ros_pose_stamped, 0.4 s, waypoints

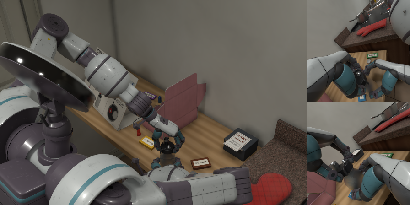R 586 105 68, 73 56 -38, 61 -79 0, 60, tips 23 17 153, 30 97 155, 6 97 154. L 595 111 145, 1 1 -100, -62 78 0, 50, tips 23 -22 153, 34 -90 154, 9 -93 154. Base. Camera -280 -701 1299, 56 57 -60, 69 -72 -3
right_pose: {position: {x: 0.5861, y: 0.1050, z: 0.0676}, orientation: {x: -0.788, y: -0.265, z: -0.526, w: 0.179}}
right_gripper: {position: 0.0595}
right_thumb: {thumb_x: 0.0227, thumb_y: 0.0169, thumb_z: 0.1535}
right_index: {index_x: 0.0295, index_y: 0.0970, index_z: 0.1549}
right_middle: {middle_x: 0.0062, middle_y: 0.0966, middle_z: 0.1544}
left_pose: {position: {x: 0.5945, y: 0.1108, z: 0.1455}, orientation: {x: -0.330, y: 0.944, z: 0.003, w: 0.007}}
left_gripper: {position: 0.0496}
left_thumb: {thumb_x: 0.0232, thumb_y: -0.0218, thumb_z: 0.1531}
left_index: {index_x: 0.0340, index_y: -0.0903, index_z: 0.1544}
left_middle: {middle_x: 0.0091, middle_y: -0.0933, middle_z: 0.1541}
base: {forward: 0.0000, left: 0.0000, turn_left: 0.000}

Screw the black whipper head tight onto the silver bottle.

right_pose: {position: {x: 0.5844, y: 0.1048, z: 0.0682}, orientation: {x: -0.787, y: -0.266, z: -0.527, w: 0.181}}
right_gripper: {position: 0.0447}
right_thumb: {thumb_x: 0.0246, thumb_y: 0.0510, thumb_z: 0.1463}
right_index: {index_x: 0.0289, index_y: 0.0738, index_z: 0.1505}
right_middle: {middle_x: 0.0069, middle_y: 0.0841, middle_z: 0.1517}
left_pose: {position: {x: 0.5955, y: 0.1123, z: 0.1452}, orientation: {x: -0.224, y: 0.974, z: 0.005, w: 0.005}}
left_gripper: {position: 0.0348}
left_thumb: {thumb_x: 0.0223, thumb_y: -0.0559, thumb_z: 0.1451}
left_index: {index_x: 0.0317, index_y: -0.0753, index_z: 0.1505}
left_middle: {middle_x: 0.0087, middle_y: -0.0771, middle_z: 0.1493}
